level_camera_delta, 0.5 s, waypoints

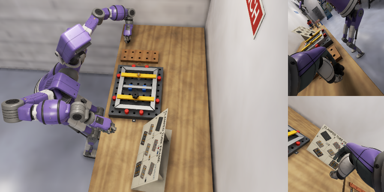R -229 1203 621, 0 100 0, 99 0 -10, 40, tips 15 19 124, 24 75 126, 7 75 126, -10 41 66. L -174 1467 1580, 0 100 0, 15 0 99, 22, tips 15 -20 124, 16 -70 126, 7 -44 67, -10 -40 59. Base. Camera 1529, -2 82 57, 100 2 0

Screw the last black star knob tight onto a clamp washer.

R500500500500500500499t500500500m500500500r500500500 L545449409500447499485t501486497i502515497m500499496r500498497 B500500500
